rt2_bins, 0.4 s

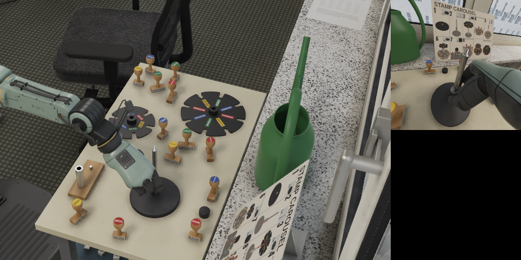R 606 79 795, 18 37 -91, 90 -45 0, 9, tips 19 36 148, 21 75 150, 8 54 75, -13 51 68. Camera 1156 -827 2032, -31 64 -70, 88 47 4

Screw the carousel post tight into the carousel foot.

0 127 129 128 127 128 63 255 128 128 128 128 128 128 128 128 128 128 128 128
